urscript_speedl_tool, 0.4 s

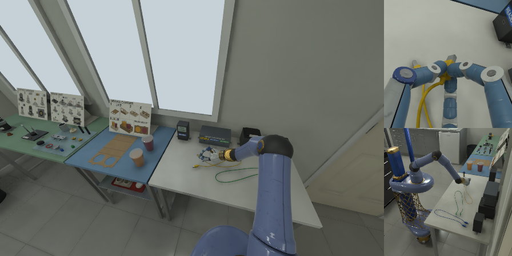R 63 694 572, -76 51 39, 52 14 84, 6, tips 0 -10 146, 7 4 141, -11 11 146. Base. Camera 778, 0 62 79, 100 0 0

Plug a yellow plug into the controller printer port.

speedl(in_tool([0.018, 0.042, 0.010, -0.22, 0.16, 0.63]), a=5)
rq_move(255)
set_thumb([0.000, 0.000, 0.000])
set_index([0.000, 0.000, 0.000])
set_middle([0.000, 0.000, 0.000])
set_base([0.000, 0.000, 0.000])
